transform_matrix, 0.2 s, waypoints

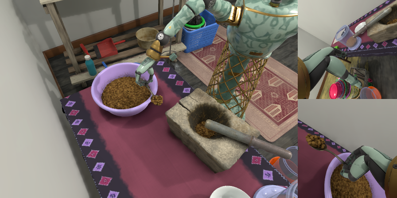R 472 -484 168, 31 8 -95, 66 -74 15, 0, tips 15 28 90, 16 46 92, 4 30 87. L 407 124 279, 0 0 -100, -100 0 0, 81, tips 13 10 103, 18 -89 104, 3 -89 105. Camera 993 -327 770, -59 -16 -79, -23 97 -3
right matrix: 0.685 0.659 0.311 0.472 0.672 -0.736 0.082 -0.484 0.283 0.153 -0.947 0.168; gripper: 0.000; thumb: 0.015 0.028 0.090; index: 0.016 0.046 0.092; middle: 0.004 0.030 0.087
left matrix: 0.001 -1.000 -0.002 0.407 -1.000 -0.001 0.002 0.124 -0.002 0.002 -1.000 0.279; gripper: 0.081; thumb: 0.013 0.010 0.103; index: 0.018 -0.089 0.104; middle: 0.003 -0.089 0.105

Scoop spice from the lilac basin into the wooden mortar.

right matrix: 0.429 0.861 0.272 0.507 0.857 -0.484 0.180 -0.398 0.286 0.155 -0.946 0.182; thumb: 0.015 0.029 0.089; index: 0.016 0.044 0.091; middle: 0.005 0.031 0.086
left matrix: 0.001 -1.000 -0.001 0.407 -1.000 -0.001 0.001 0.124 -0.001 0.001 -1.000 0.279
